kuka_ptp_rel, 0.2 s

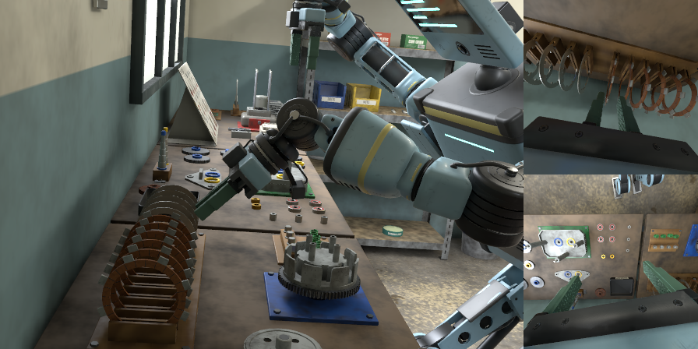R joints 169 48 -96 92 -58 115 -131, 458 -292 361, 0 0 -100, 0 100 0, 110. L joints 117 27 -71 78 53 -67 38, 758 143 142, 69 -15 -71, 22 98 0, 24. Torso joints 282. Base. Camera 946 1064 434, -28 -93 -24, -96 27 8

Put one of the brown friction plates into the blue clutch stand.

R: PTP_REL {A1 0.04, A2 0.24, A3 -0.09, A4 -0.13, A5 -0.16, A6 0.14, A7 -0.39}
L: PTP_REL {A1 -0.62, A2 -1.17, A3 -0.20, A4 -2.51, A5 -0.38, A6 1.50, A7 -0.93}
